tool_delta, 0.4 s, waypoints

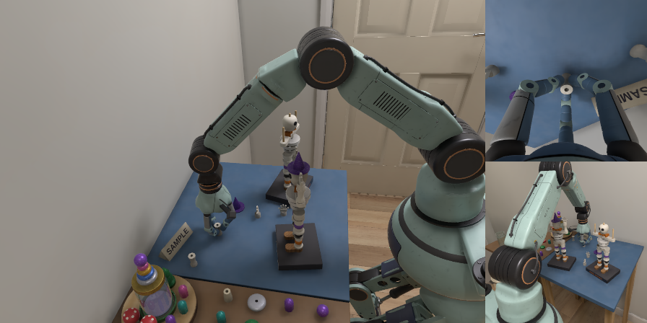R -130 721 684, 0 100 0, -100 0 -9, 10, tips 0 -12 146, 11 6 146, -12 7 146. Base. Camera 1549, -5 59 81, 100 8 0

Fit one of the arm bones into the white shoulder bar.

R454415377500499502490t500504498i495498497m506497497
